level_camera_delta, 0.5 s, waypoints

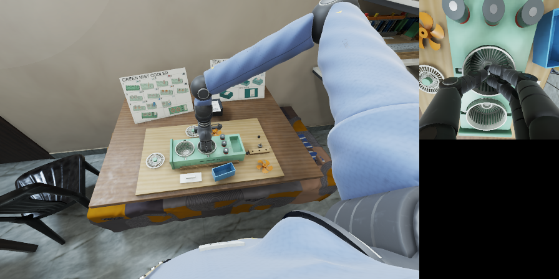R -24 696 531, 1 100 0, 13 0 -99, 0, tips 0 -14 177, 15 9 176, -15 6 177. Base. Head -18 50. Camera 1586, 0 77 64, 100 0 0

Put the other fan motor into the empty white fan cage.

R499468499500500500513t500496500i500507502m500511502 B500500500 E499500
